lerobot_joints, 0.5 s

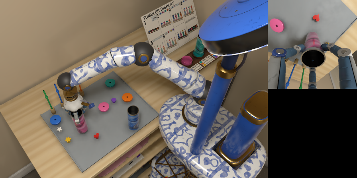R joints -37 50 28 67 -23 68 -28, 420 458 1009, 0 0 -100, -5 100 0, 50, tips 0 -31 146, 29 17 146, -30 18 146. Torso joints 593. Base. Camera -294 674 2084, 48 -38 -79, -64 -77 -2
{"j1.pos": -36.8, "j2.pos": 49.6, "j3.pos": 28.3, "j4.pos": 67.0, "j5.pos": -22.9, "j6.pos": 68.5, "j7.pos": -28.0, "grip.pos": 35, "thumb_x.pos": 0.0, "thumb_y.pos": -30.7, "thumb_z.pos": 145.6, "index_x.pos": 28.7, "index_y.pos": 17.4, "index_z.pos": 146.0, "middle_x.pos": -29.9, "middle_y.pos": 17.8, "middle_z.pos": 145.9, "t1.pos": 592.6, "forward.pos": 0.0, "left.pos": 0.0, "turn_left.pos": 0.0}

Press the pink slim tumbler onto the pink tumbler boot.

{"j1.pos": -23.3, "j2.pos": 34.3, "j3.pos": 30.3, "j4.pos": 90.3, "j5.pos": -19.2, "j6.pos": 60.4, "j7.pos": -33.9, "grip.pos": 25, "thumb_x.pos": 0.0, "thumb_y.pos": -0.8, "thumb_z.pos": 131.7, "index_x.pos": -9.8, "index_y.pos": -5.5, "index_z.pos": 122.5, "middle_x.pos": 8.3, "middle_y.pos": -4.3, "middle_z.pos": 123.2, "t1.pos": 592.7, "forward.pos": 0.1, "left.pos": 0.0, "turn_left.pos": 0.0}
